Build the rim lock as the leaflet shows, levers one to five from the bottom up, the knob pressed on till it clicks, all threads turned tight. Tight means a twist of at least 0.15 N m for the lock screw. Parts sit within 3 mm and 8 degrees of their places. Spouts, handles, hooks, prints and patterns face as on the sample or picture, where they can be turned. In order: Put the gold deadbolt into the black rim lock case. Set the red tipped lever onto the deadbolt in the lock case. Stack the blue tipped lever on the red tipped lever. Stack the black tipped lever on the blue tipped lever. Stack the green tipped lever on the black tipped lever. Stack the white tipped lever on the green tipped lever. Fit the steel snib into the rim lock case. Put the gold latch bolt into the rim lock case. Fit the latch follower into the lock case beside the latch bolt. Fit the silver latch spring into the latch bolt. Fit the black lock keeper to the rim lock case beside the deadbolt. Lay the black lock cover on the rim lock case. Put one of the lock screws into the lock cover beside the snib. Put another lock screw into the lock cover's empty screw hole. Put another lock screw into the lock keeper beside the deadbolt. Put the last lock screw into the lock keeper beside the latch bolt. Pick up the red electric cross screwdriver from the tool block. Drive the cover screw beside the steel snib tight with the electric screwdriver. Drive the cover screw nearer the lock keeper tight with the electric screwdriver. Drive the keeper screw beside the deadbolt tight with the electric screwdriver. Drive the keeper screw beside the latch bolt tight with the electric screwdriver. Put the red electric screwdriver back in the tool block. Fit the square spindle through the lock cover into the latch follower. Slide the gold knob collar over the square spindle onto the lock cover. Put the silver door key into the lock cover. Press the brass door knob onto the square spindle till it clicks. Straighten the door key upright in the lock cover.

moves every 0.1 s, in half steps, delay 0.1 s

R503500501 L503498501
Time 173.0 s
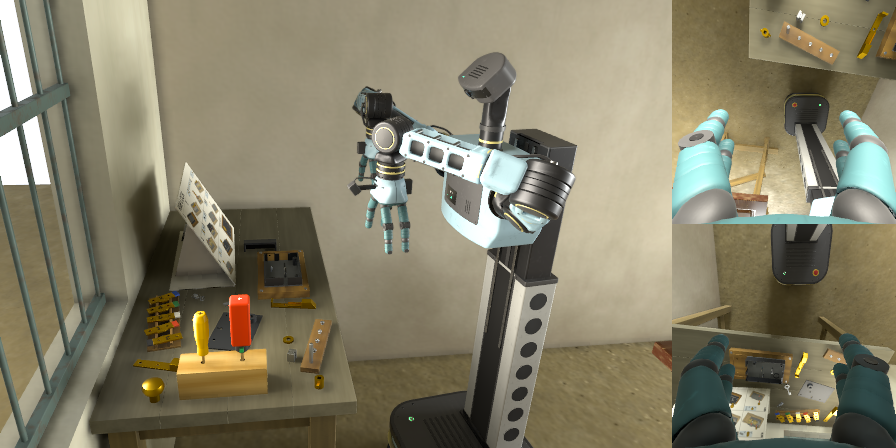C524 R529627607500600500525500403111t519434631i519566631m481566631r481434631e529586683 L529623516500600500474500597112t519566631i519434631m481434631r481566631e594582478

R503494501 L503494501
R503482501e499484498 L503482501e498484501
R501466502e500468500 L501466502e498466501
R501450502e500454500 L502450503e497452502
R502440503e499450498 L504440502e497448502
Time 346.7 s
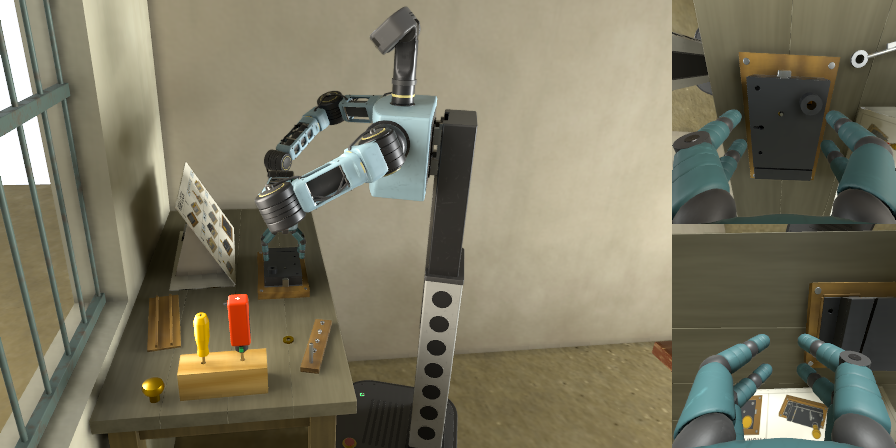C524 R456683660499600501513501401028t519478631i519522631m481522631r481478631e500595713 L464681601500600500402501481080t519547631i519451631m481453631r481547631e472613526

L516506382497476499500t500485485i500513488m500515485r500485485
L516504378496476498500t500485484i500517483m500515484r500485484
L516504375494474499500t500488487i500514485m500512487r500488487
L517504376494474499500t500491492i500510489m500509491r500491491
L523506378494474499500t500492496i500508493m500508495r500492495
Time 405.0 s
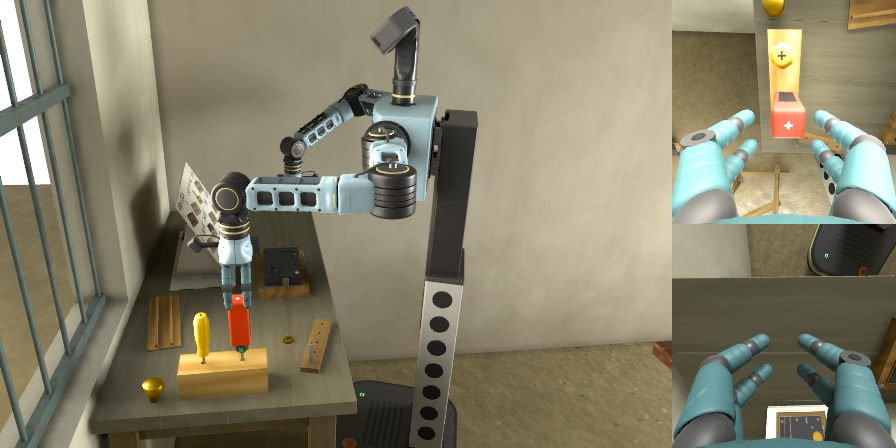C524 R464682699499600501513501401028t519478631i519522631m481522631r481478631e523592734 L451647491500600500485500599061t518538631i519461631m481461631r481539631e527588489

L502508503
L502520506499500498500
L500540507496498498500
L500558507
L502570506
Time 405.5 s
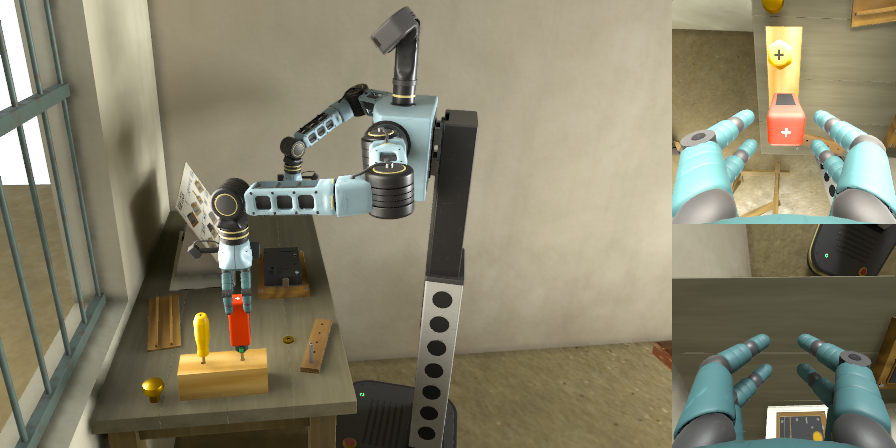C524 R464682699499600501513501401028t519478631i519522631m481522631r481478631e523592734 L450653492501600499484501599061t518538631i519461631m481461631r481539631e526588489

L502570503
L504556502500500500500
L503538501
L503520501
L503506501
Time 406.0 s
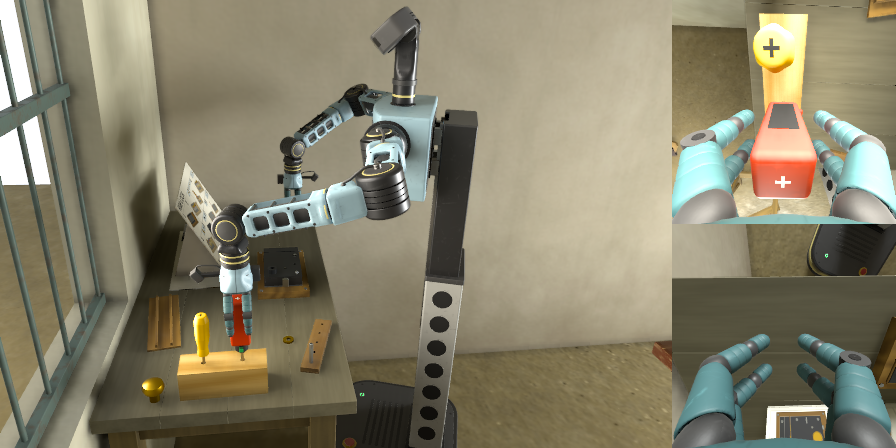C524 R464682699499600501513501401028t519478631i519522631m481522631r481478631e523592734 L450665492502600499484501599061t518538631i519461631m481461631r481539631e523588489

hold
Lt500495500i500505500m500505500r500495500
hold
Lt500495500i500505500m500505500r500495500
Lt500495500i500505500m500505500r500495500
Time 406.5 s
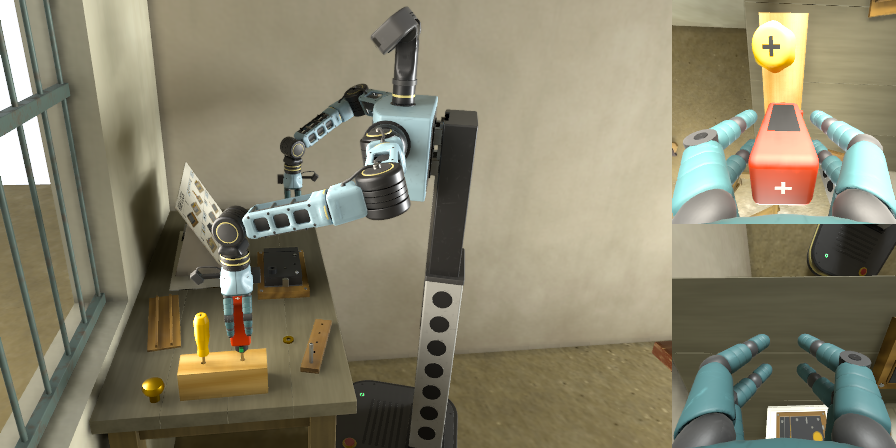C524 R464682699499600501513501401028t519478631i519522631m481522631r481478631e523592734 L450665492501600499484501599052t518534631i519465631m481465631r481535631e523588489

Lt500495500i500505500m500505500r500495500
Lt500495500i500505500m500505500r500495500
Lt500495500i500505500m500505500r500495500
Lt500495500i500505500m500505500r500495500
Lt500498500i500505500m500501500r500495500
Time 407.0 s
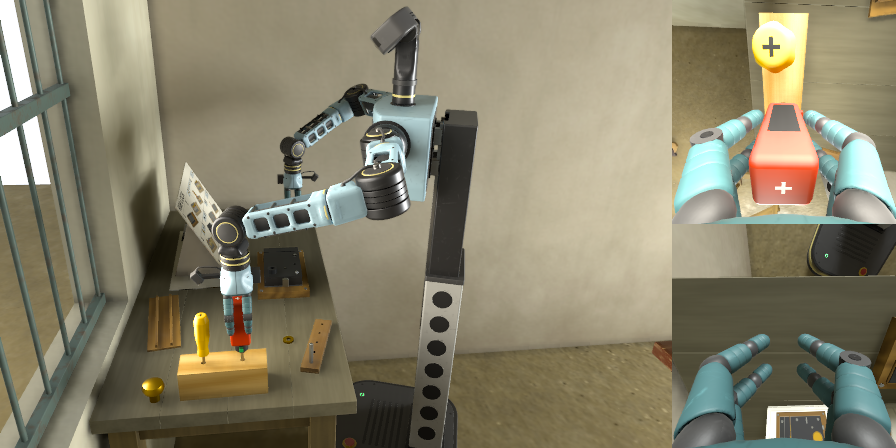C524 R464682699499600501513501401028t519478631i519522631m481522631r481478631e523592734 L450665492501600499484501599039t518527631i519471631m481471631r481528631e523588489

Lt500501500i500501500r500495500
Lt500492498i500513497m500513497r500488497
Lt500474490i500538483m500538483r500464483
Lt500462479i500553463m500554463r500449463
Lt500459475i500556455m500556456r500446456
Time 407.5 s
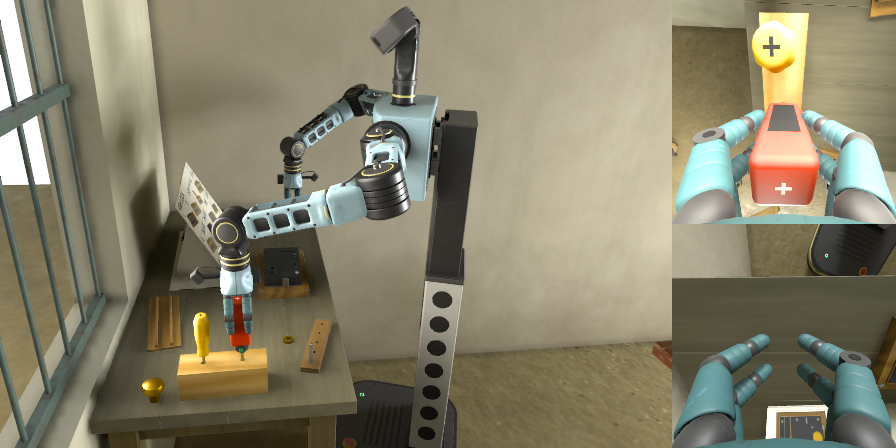C524 R464682699499600501513501401028t519478631i519522631m481522631r481478631e523592734 L450665492502600499484501599035t519525630i519474631m481473631r481524631e523588489

Lt500460476r500447457
Lm500556455r500448458
Lt499461477
L502488503
L502476503
L502454503
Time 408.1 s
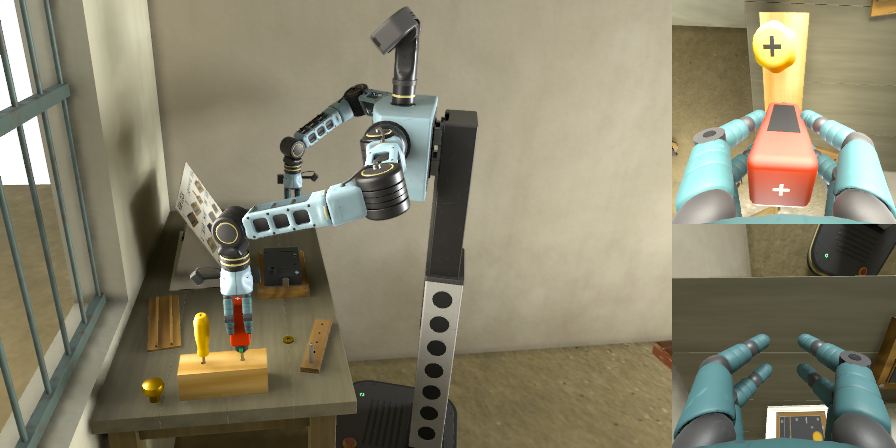C524 R464682699499600501513501401028t519478631i519522631m481522631r481478631e523592734 L450665492502600499484502599034t519524630i519474631m481473631r481523630e523588489

L502434503
L504416502e511502498
L503410508e507504500
L505428540e504504499
L507456577
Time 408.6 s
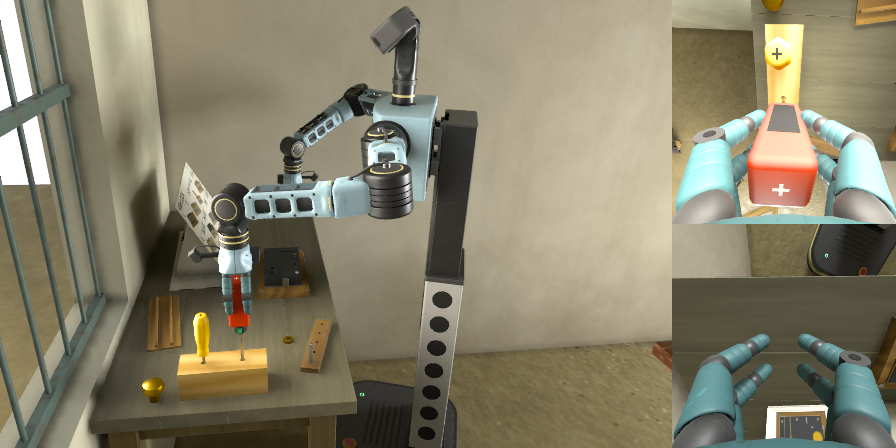C524 R464682699499600501513501401028t519478631i519522631m481522631r481478631e523592734 L450649493501600499484502599034t519524630i519474631m481473631r481523630e526588489

L508476607
L509488623500502500500
L509494630
L509498630
L509498630
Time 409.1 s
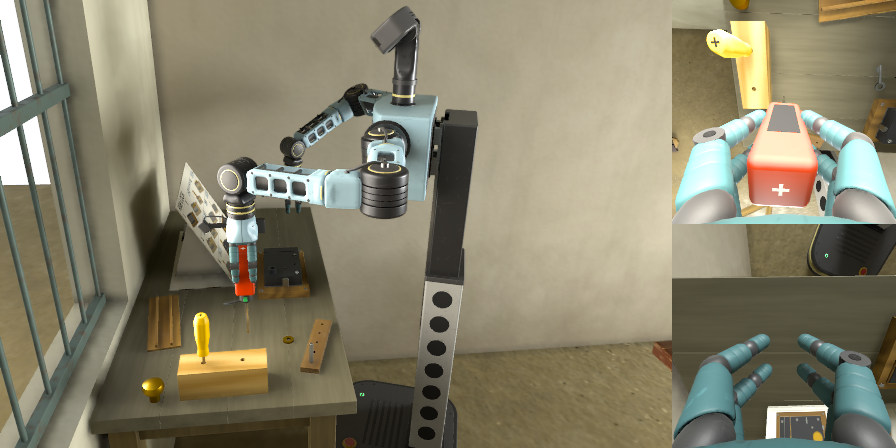C524 R464682699499600501513501401028t519478631i519522631m481522631r481478631e523592734 L451645517501600498485502599034t519524630i519474631m481473631r481523630e521588489

L510498632503500501500
L514500632
L520498630
L530498626503502501500
L540498624
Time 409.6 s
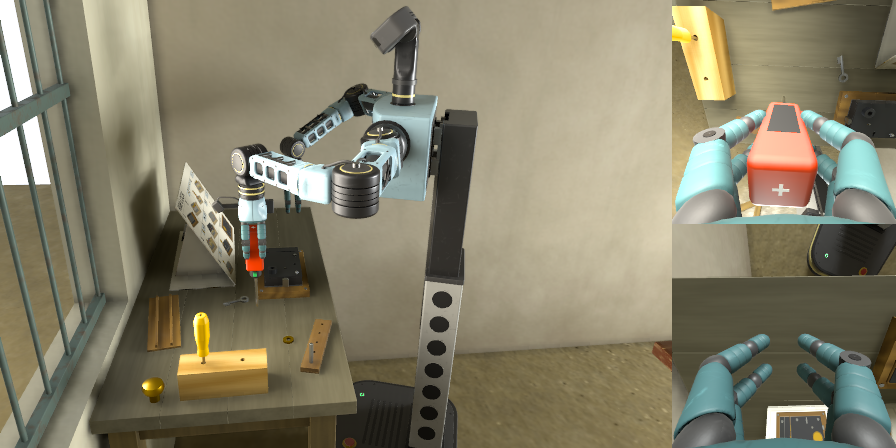C524 R464682699499600501513501401028t519478631i519522631m481522631r481478631e523592734 L453646546501600499485502599034t519524630i519474631m481473631r481523630e506589492

L548498621e422506534
L554498620e416504543
L554498620e411504553
L556498619e407506566
L554498615e408506574
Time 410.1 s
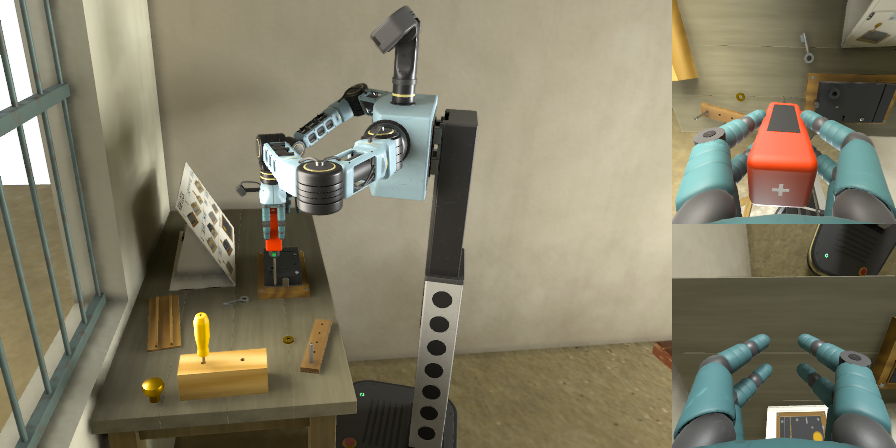C524 R464683699499600501513501401028t519478631i519522631m481522631r481478631e523592734 L464646572500600499486501599033t519524630i519474631m481473631r481523630e487591503

L552500612503502501500e413508586
L546502596e426506584
L538506580
L526514550
L514516525
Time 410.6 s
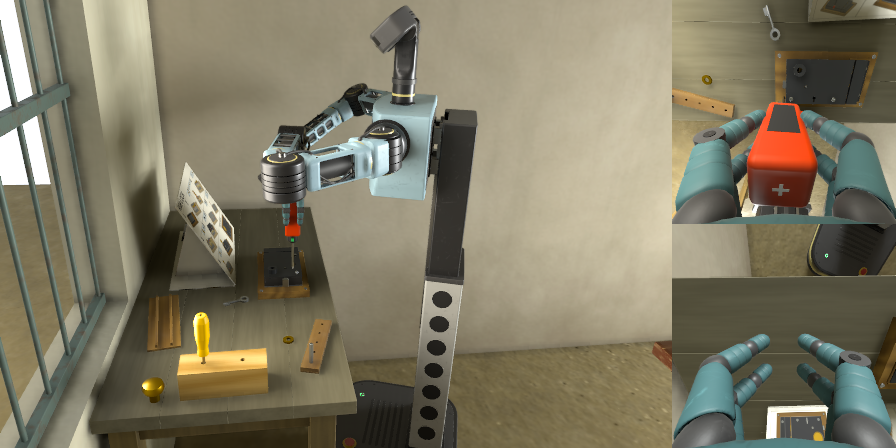C524 R464683699499600501513501401028t519478631i519522631m481522631r481478631e523592734 L473647595500600499487501599033t519524630i519474631m481473631r481523630e471593519

L507512507
hold
hold
L502498499
hold
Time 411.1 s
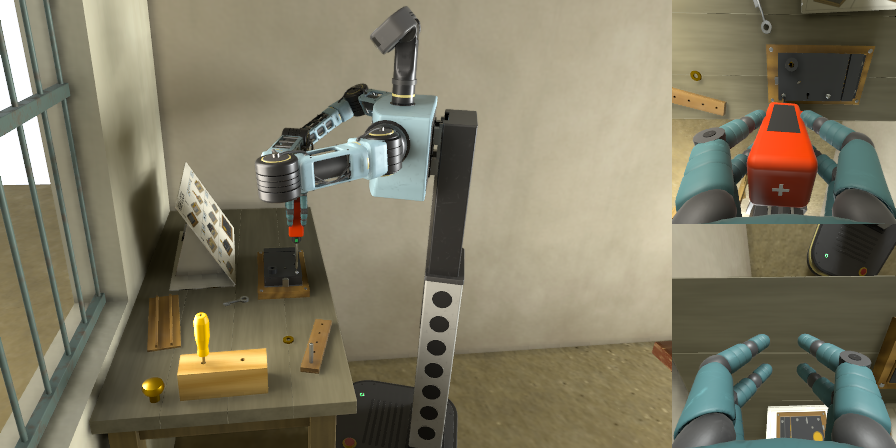C524 R464683699499600501513501401028t519478631i519522631m481522631r481478631e523592734 L474649597500600500487500599033t519524630i519474631m481473631r481523630e471594520

hold
Lt499461478r501448458
hold
hold
hold
hold
L502498496
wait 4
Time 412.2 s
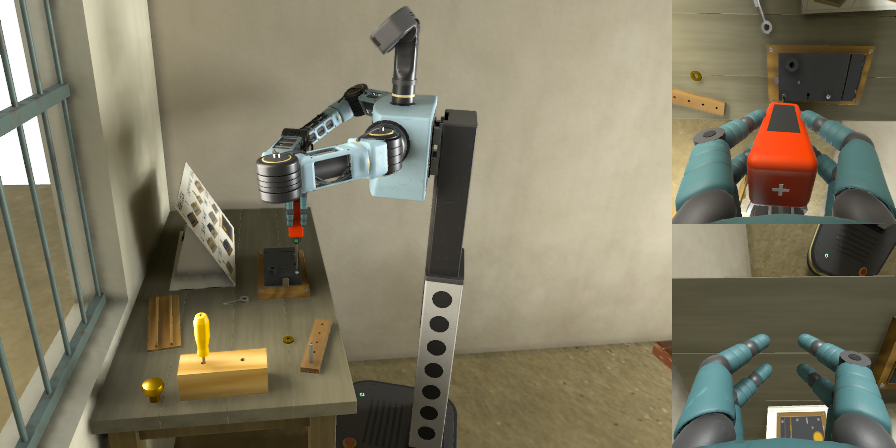C524 R464683699499600501513501401028t519478631i519522631m481522631r481478631e523592734 L474649596500600500487500599034t519524630i519474631m481473631r481523630e471594520

L503500501498494501500
L504502502498490501500
L504506502498490501500
L504508502497492499500
L503512501
L503514501
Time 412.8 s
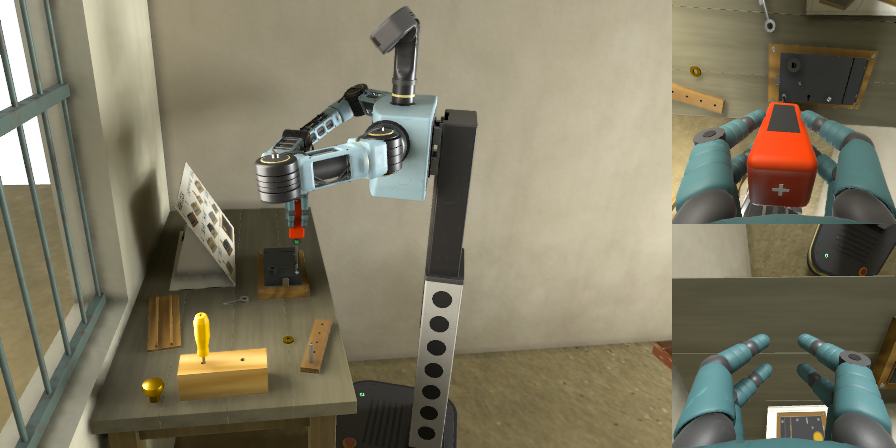C524 R464683699499600501513501401028t519478631i519522631m481522631r481478631e523592734 L474651597500600498481501598034t519524630i519474631m481473631r481523630e470595521

hold
L503508498
Lt499462479i501555455m501556455r501448459
L501508497500500500500
hold
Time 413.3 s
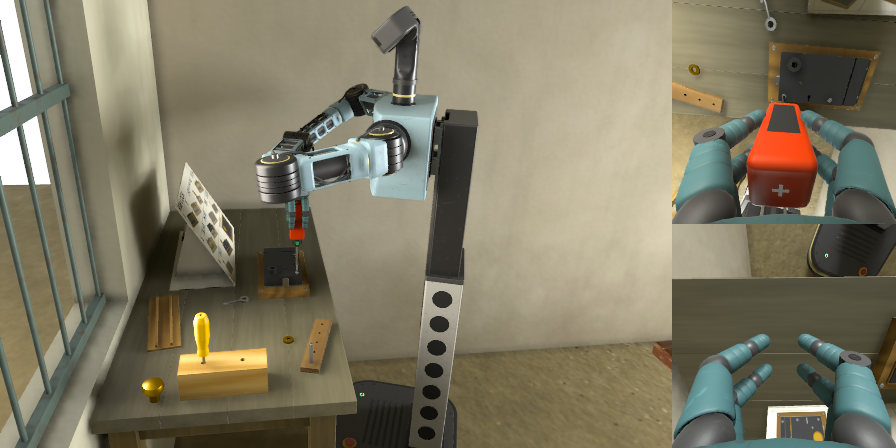C524 R464683699499600501513501401028t519478631i519522631m481522631r481478631e523592734 L475652597500600498480502598034t519524630i519475631m481473631r481523630e470595522

hold
L502508496
hold
Li501554455m501556454r501448459
hold
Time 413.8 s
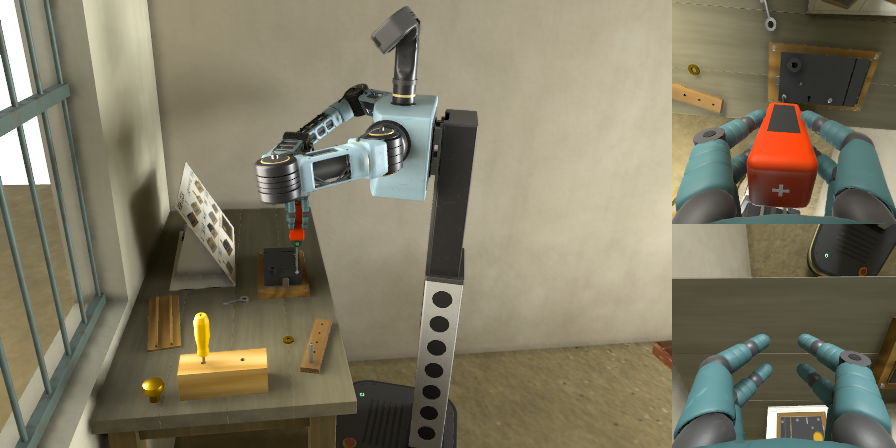C524 R464683699499600501513501401028t519478631i519522631m481522631r481478631e523592734 L474652597500600498480501598034t519524630i519475631m481473631r481523630e470595521

L503508498
hold
hold
L501508497
hold
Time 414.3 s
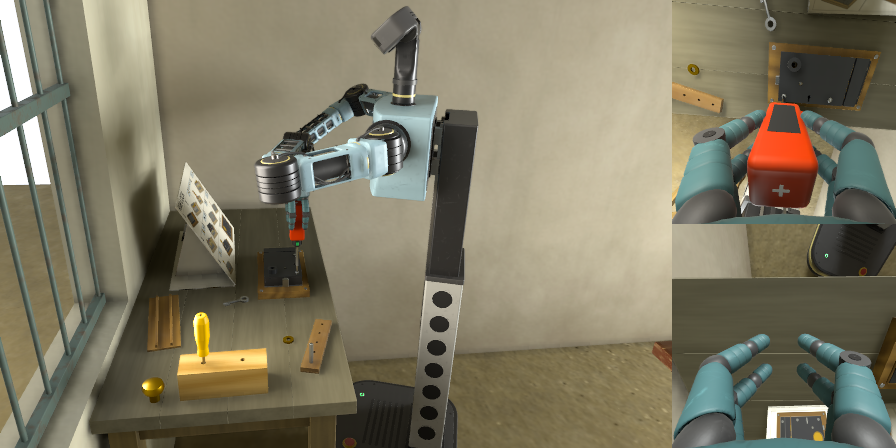C524 R464683699499600501513501401028t519478631i519522631m481522631r481478631e523592734 L475652597500600499480501598034t519524630i519475631m481473631r481523630e470595521

hold
hold
hold
L502508496
hold
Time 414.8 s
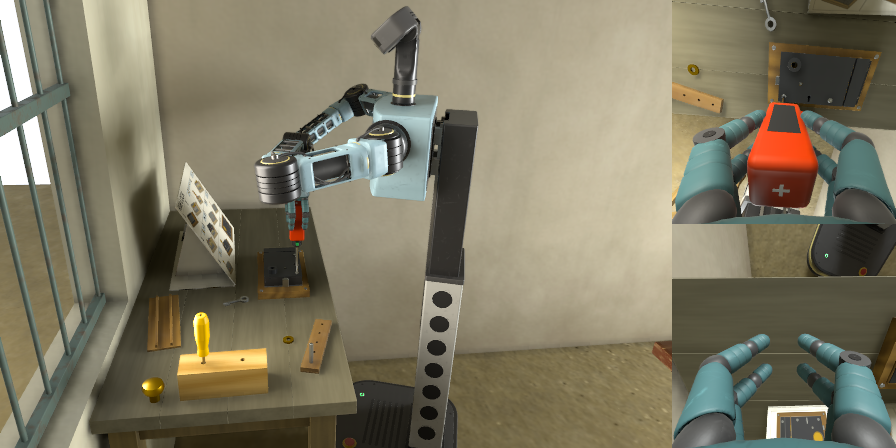C524 R464683699499600501513501401028t519478631i519522631m481522631r481478631e523592734 L474652597500600498480501598034t519524630i519475631m481473631r481523630e470595521

hold
hold
L501508497
hold
hold
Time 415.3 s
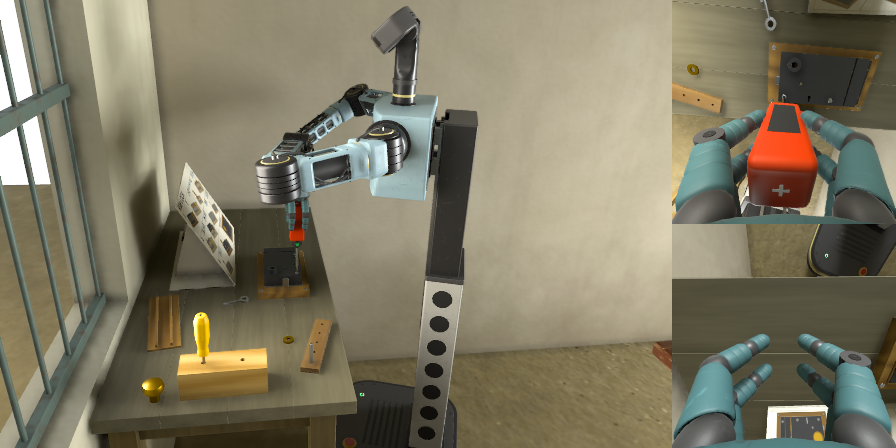C524 R464683699499600501513501401028t519478631i519522631m481522631r481478631e523592734 L474653597500600499480501598034t519524630i519475631m481473631r481523630e470595521

hold
hold
Li501554454m501556454r501448458
Li501554454m501556454r501448458
Li501554455m501556454r501448459
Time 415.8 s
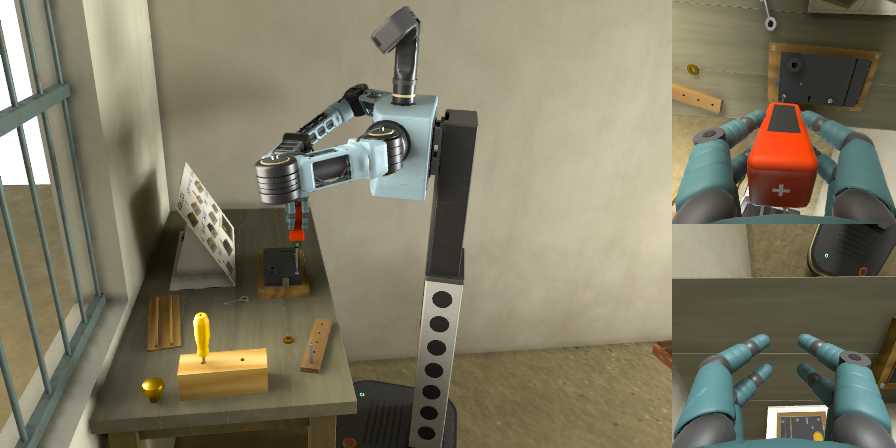C524 R464683699499600501513501401028t519478631i519522631m481522631r481478631e523592734 L474653597500600499480501598034t519524630i519475631m481473631r481523630e470595521

hold
hold
Li501554455m501556454r501448459
Li501554454m501556454r501448458
hold
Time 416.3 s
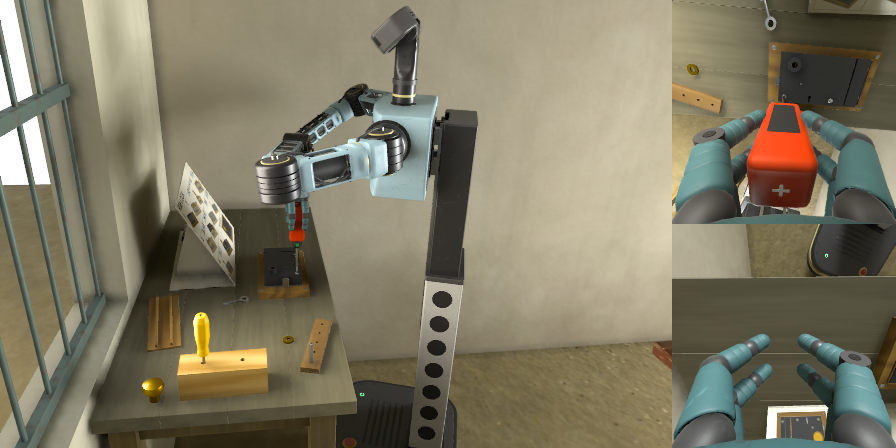C524 R464682699499600501513501401028t519478631i519522631m481522631r481478631e523592734 L474653597500600499480501598034t519524630i519474631m481473631r481523630e470595521

hold
hold
L501502497500498500500
L502496499500494500500i501555454m501556454r501448458
L503486501500492500500i501555454m501556454r501448458
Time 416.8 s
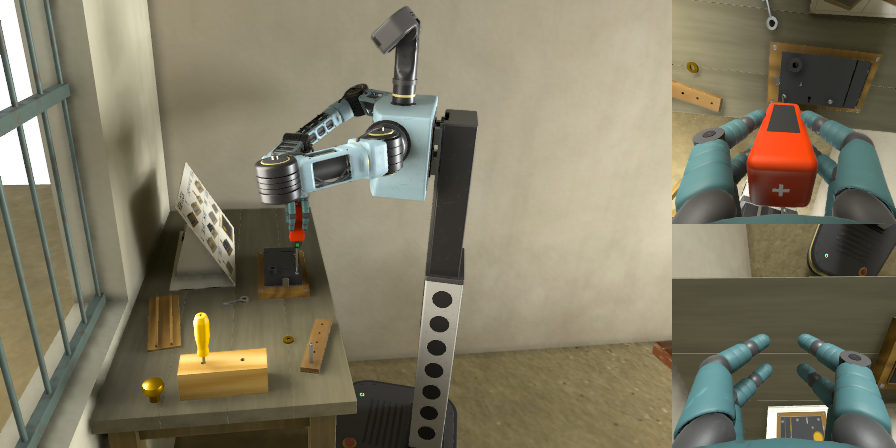C524 R464683699499600501513501401028t519478631i519522631m481522631r481478631e523592734 L474653597500600499476501597034t519524630i519475631m481473631r481523630e470595521

L502474506i501554454m501556454r501448458
L497470533i501554454m501556454r501448458
L495476563500504500500t499462480i501554455m501556454r501448459
L490482595500506500500i501554455m501556454r501448459
L488484610500508500500i501554455m501556454r501448459
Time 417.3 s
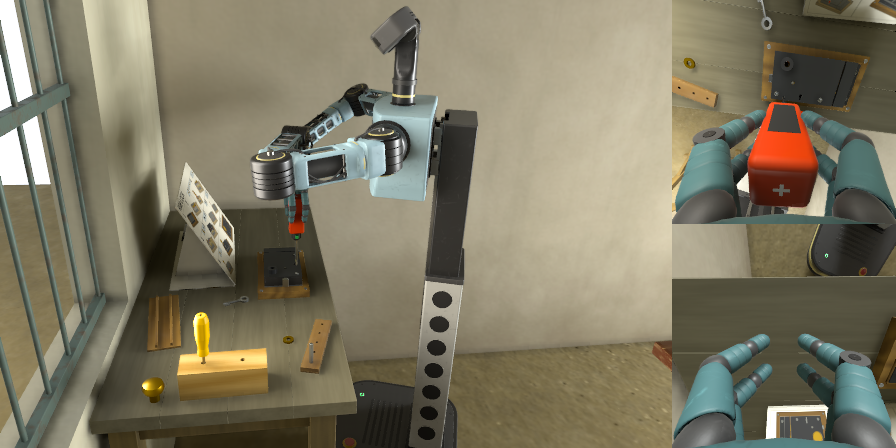C524 R464682699499600501513501401028t519478631i519522631m481522631r481478631e523592734 L473648606500600498476502597034t519525630i519475631m481473631r481523630e465594531

L489488607501508502500i501554455m501556454r501448459
L492492591501506502500i501554455m501556454r501448459
L497504557i501554455m501556454r501448459
L499512527i501554455m501556454r501448459
L501512504i501554455m501556454r501448459
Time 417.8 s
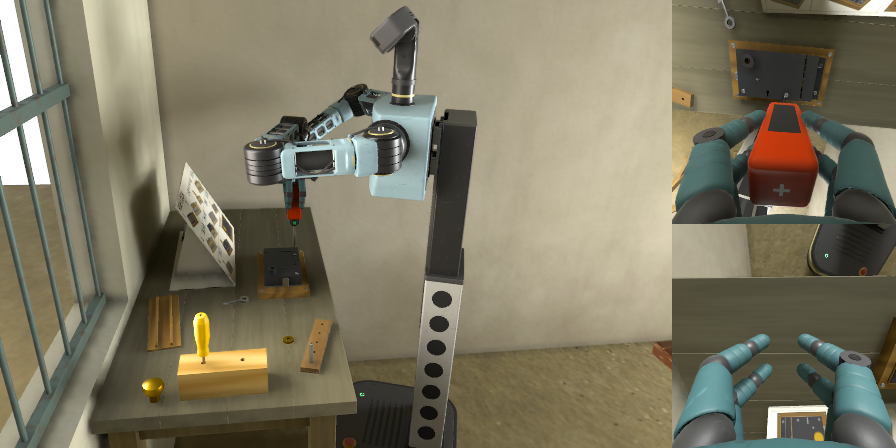C524 R464683700499600501513501401028t519478631i519522631m481522631r481478631e523592734 L471648624500600498480502598034t518525630i519475631m481473631r481523630e460595549

L501506497i501554455m501556454r501448459
Li501554455m501556454r501448459
L502498499i501554455m501556454r501448459
Li501554455m501556454r501448459
Li501554455m501556454r501448459
Li501554455m501556454r501448459
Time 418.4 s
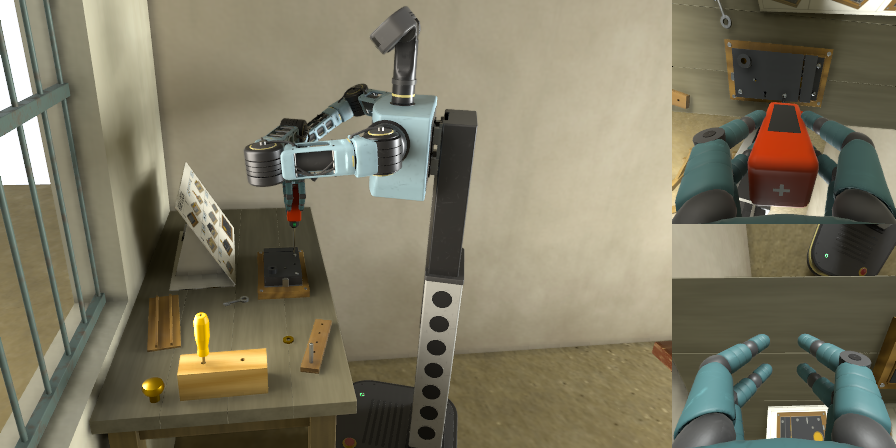C524 R464683699499600501513501401028t519478631i519522631m481522631r481478631e523592734 L471649624500600498480502598034t518525630i519475631m481473631r481523630e460595549

Li501554455m501556454r501448459
Li501554455m501556454r501448459
Li501554455m501556453r501448459
Li501554455m501556453r501448459
Li501554455m501556454r501448459
L503504498i501554455m501556454r501448459
L503510498502502499500i501554454m501556453r501448459
L502514499i501554455m501556453r501448459
L501514497i501554455m501556453r501448459
L501512497i501554454m501556453r501448459
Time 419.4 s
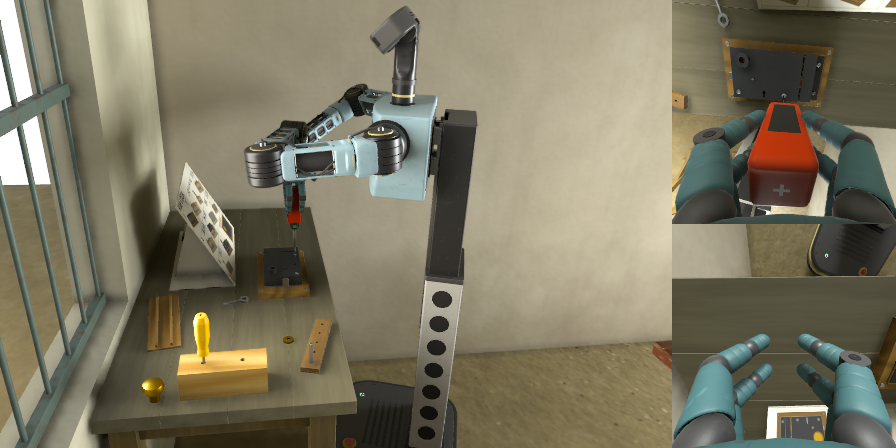C524 R464683699499600501513501401028t519478631i519522631m481522631r481478631e523592734 L471651624500600499481501598034t518525630i519475631m481473631r481523630e461596549

L502510496i501554455m501556454r501448459
Li501554455m501555454r501448459
L501510497i501554455m501555454r501448459
Li501554455m501555454r501448459
Li501554455m501555454r501448459
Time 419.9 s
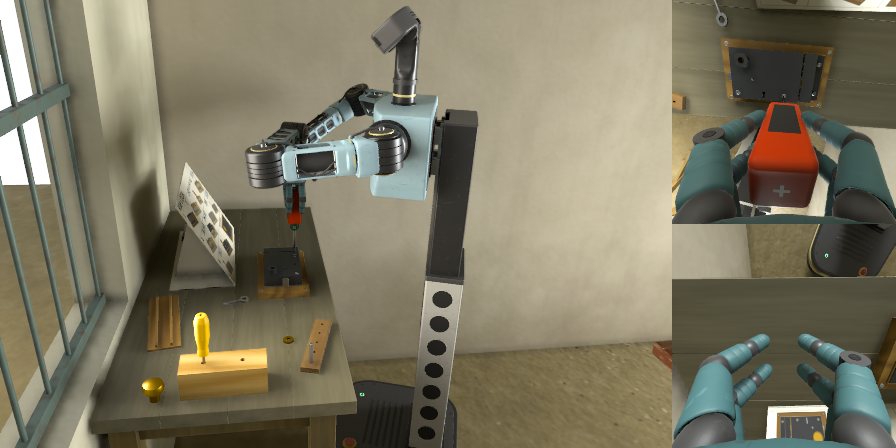C524 R464683699499600501513501401028t519478631i519522631m481522631r481478631e523592734 L471652624500600499480501598034t518525630i519475631m481473631r481523630e461596549

L502512499i501554455m501555454r501448459
Li501554455m501555454r501448459
Li501554455m501555454r501448459
Li501554455m501555454r501448459
Li501554455m501555454r501448459
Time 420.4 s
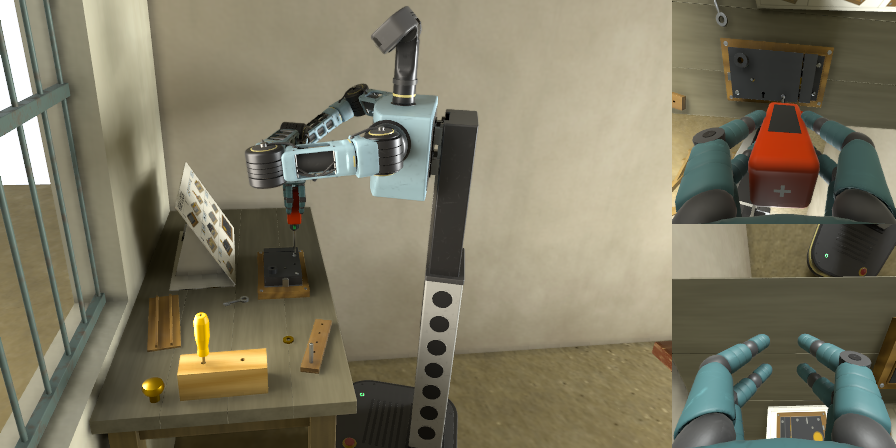C524 R465683699499600501513501401028t519478631i519522631m481522631r481478631e523592734 L471652625500600499480501598034t518525630i519475631m481473631r481523630e461597549

L502510496i501554455m501555454r501448459
Li501554455m501555454r501448459
L502510496i501554455m501555454r501448459
Li501554455m501555454r501448459
Li501554455m501555454r501448459
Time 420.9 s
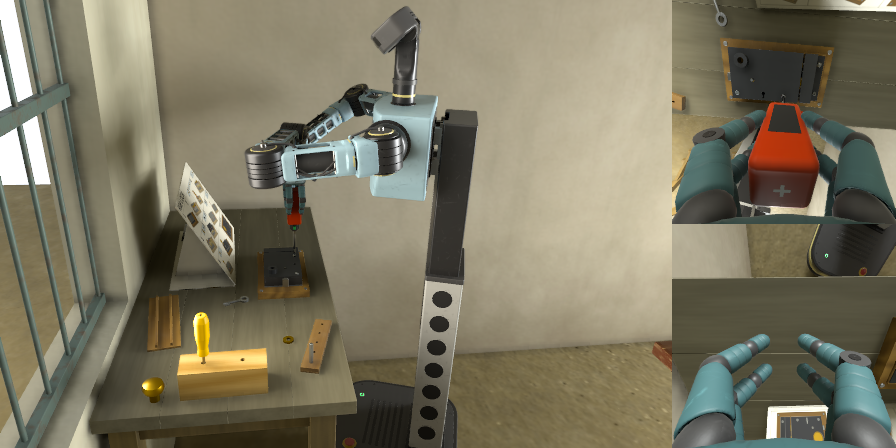C524 R464683699499600501513501401028t519478631i519522631m481522631r481478631e523592734 L471652624500600499480501598034t518525630i519475631m481473631r481523630e461597549

Li501554455m501555454r501448459
Li501554455m501555454r501448459
Li501554455m501555454r501448459
Li501554455m501555454r501448459
L502510496i501554455m501555454r501448459
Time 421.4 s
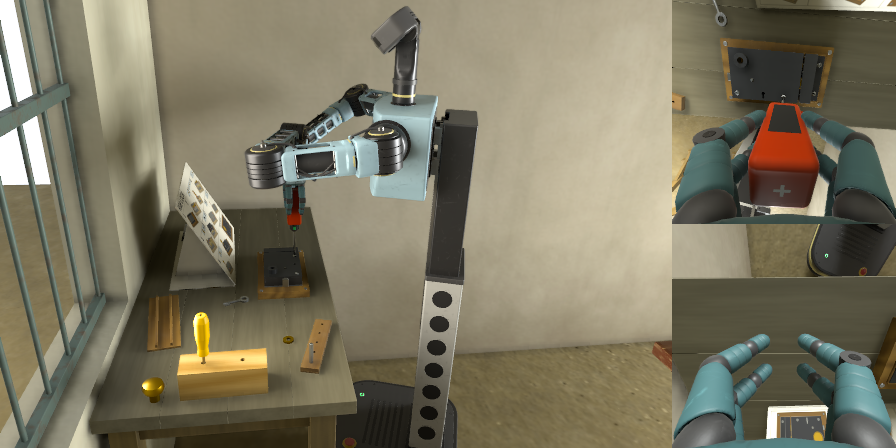C524 R464683699499600501513501401028t519478631i519522631m481522631r481478631e523592734 L471653624500600499480501598034t518525630i519475631m481473631r481523630e461597549

Li501554455m501555454r501448459
Li501554455m501555454r501448459
Li501554455m501555454r501448459
Li501554455m501555454r501448459
Li501554455m501555454r501448459
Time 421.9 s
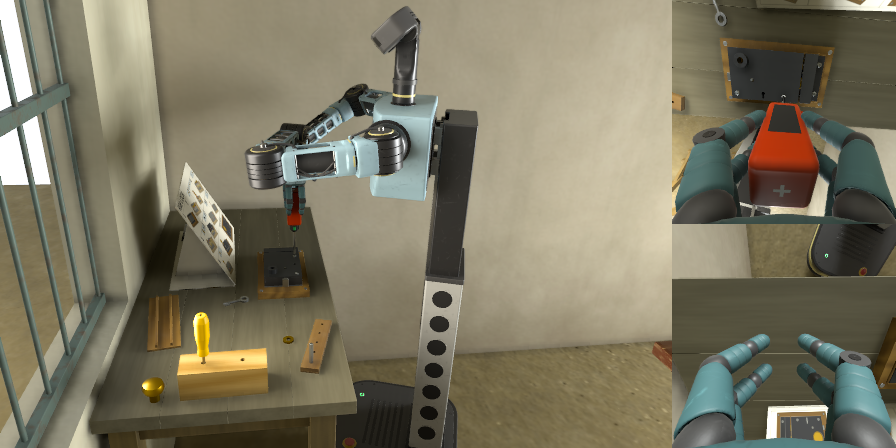C524 R464683699499600501513501401028t519478631i519522631m481522631r481478631e523592734 L471653624500600499480501598034t518525630i519475631m481473631r481523630e461597549

Li501554455m501555454r501448459
Li501554455m501555454r501448459
Li501554455m501555454r501448459
Li501554455m501555454r501448459
Lt500462481i501554455m501555454r501448459
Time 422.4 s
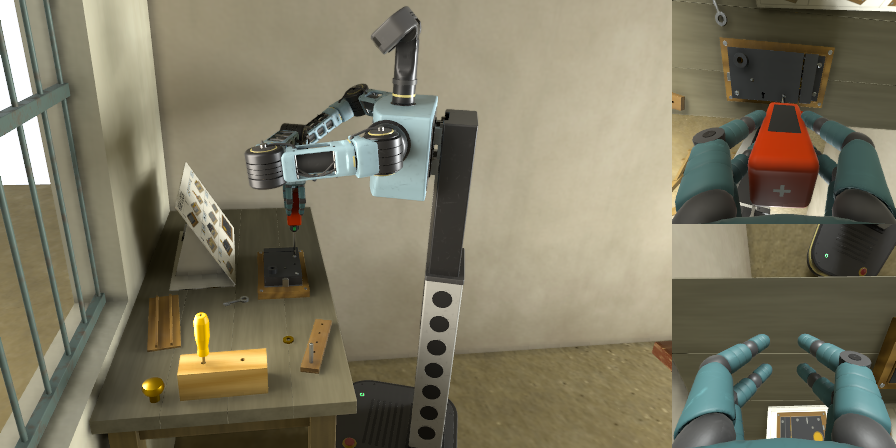C524 R464682699499600501513501401028t519478631i519522631m481522631r481478631e523592734 L471653624500600499480501598034t518525630i519475631m481473631r481523630e461597549

Li501554455m501555454r501448459
Li501554454m501555453r501448458
hold
L501508497
Li501554455m501555454r501447458
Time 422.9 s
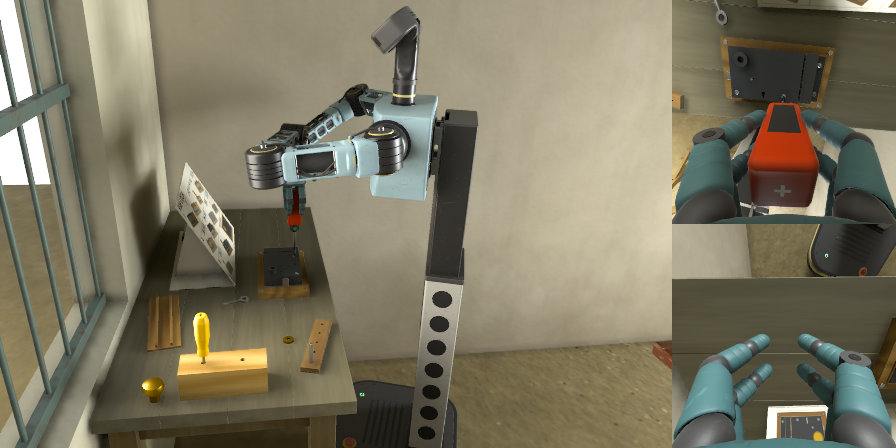C524 R464682699499600501513501401028t519478631i519522631m481522631r481478631e523592734 L471653624500600499479501598034t520524630i519475631m481474630r481524630e461597549

Li501554455m501555454r501447458
Li501554455m501555454r501447458
Li501554455m501555454r501447458
Li501554455m501555454r501447458
Lt498462481i501554455m501555454r501447458
L503508498500502500500i501554455m501555454r501447458
L503504498500498500500i501554455m501555454r502447458
L503500498500494500500i501554454m501555453r502448458
L503490498500494500500i501554454m501555453r502448458
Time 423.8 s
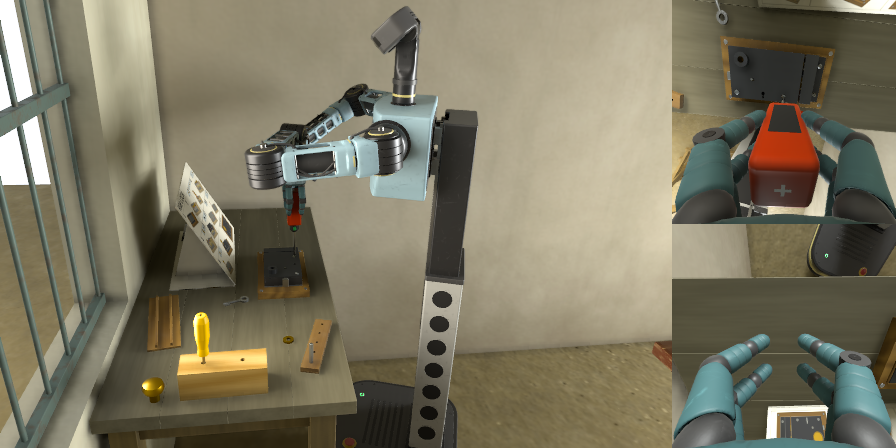C524 R464683699499600501513501401028t519478631i519522631m481522631r481478631e523592734 L471653624500600499477501597034t519525630i519475631m481473630r481523630e461597549

L501480502500496500500i501554454m501555453r502448458
L497470521i501553455m501555453r502448458
L493470545500504500500t500461480i501553455m501555453r502448458
L489484571500506500500i501553455m501555453r502448458
L485502586500508500500i501553455m501555453r502448458
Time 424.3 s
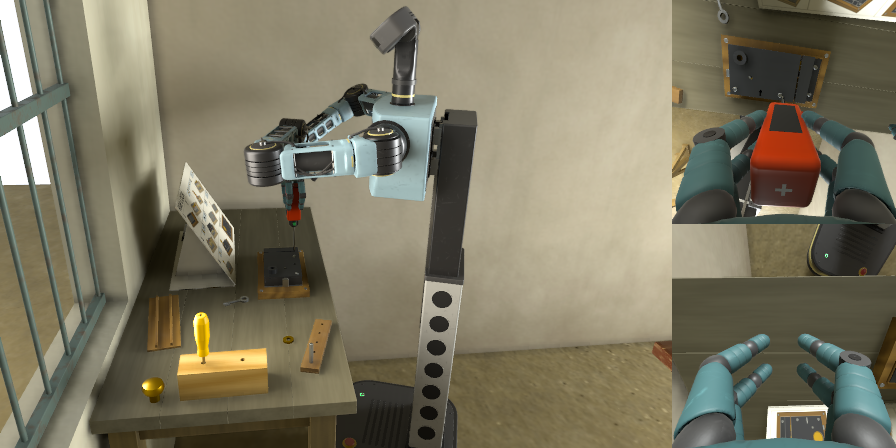C524 R464682699499600501513501401028t519478631i519522631m481522631r481478631e523592734 L470649629500600499476501597033t519525630i519476630m481474630r481523630e460595556

L485524579501508502500i501553455m501555453r502448458
L489540557i501553455m501555453r502448458
L495540529503504501500i502553455m501555453r502448458
L499530510i502553455m501555453r502448458
L503516501i502553455m501555453r502448458
